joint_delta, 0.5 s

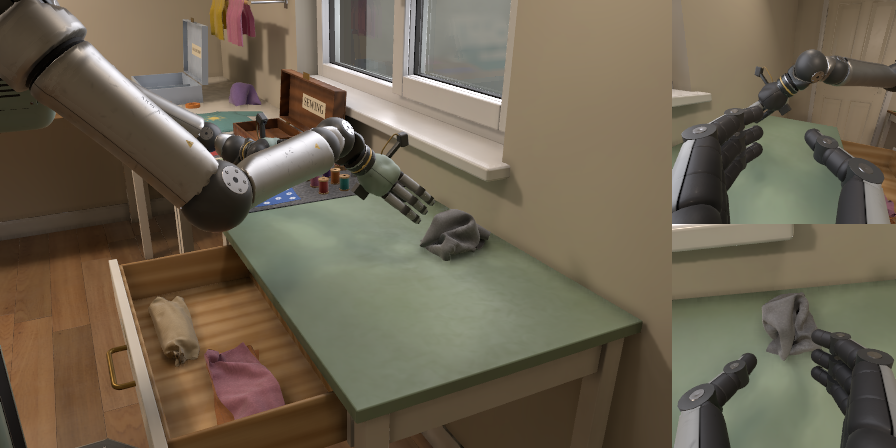R joints 38 18 -50 79 -7 -59 148, 751 -90 875, 74 0 -67, 0 -100 0, 59, tips 0 -39 145, 23 37 147, 0 37 147, -23 37 147. L joints 31 47 -64 80 1 52 139, 574 113 937, 31 -94 14, -95 -31 1, 45, tips 0 32 145, 23 -30 146, 0 -30 146, -23 -31 147. Torso joints 775. Base. Camera 130 -1102 1327, 37 84 -39, 91 -41 -1

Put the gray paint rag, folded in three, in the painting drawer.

R517471484406524560485493t500503500i500497500m500497500r500497500 Lt500500500i500500500m500500500r500501500 B500500500
